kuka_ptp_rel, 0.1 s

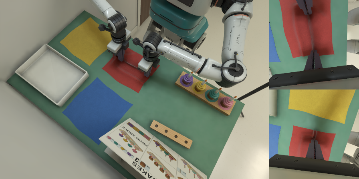R joints 89 28 -97 106 -93 83 -17, 413 -81 805, 1 0 -100, -99 -10 -1, 3. L joints 80 30 -87 111 81 -91 -4, 396 87 805, 1 0 -100, -99 -10 -1, 4. Torso joints 283. Base. Camera 749 289 1590, -28 -23 -93, -64 77 0

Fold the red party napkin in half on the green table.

R: PTP_REL {A1 1.03, A2 0.05, A3 0.93, A4 0.15, A5 1.25, A6 1.11, A7 -0.01}
R: GRIP(0.0)
L: PTP_REL {A1 1.02, A2 0.09, A3 0.99, A4 0.33, A5 1.36, A6 -1.10, A7 0.18}
L: GRIP(0.0)
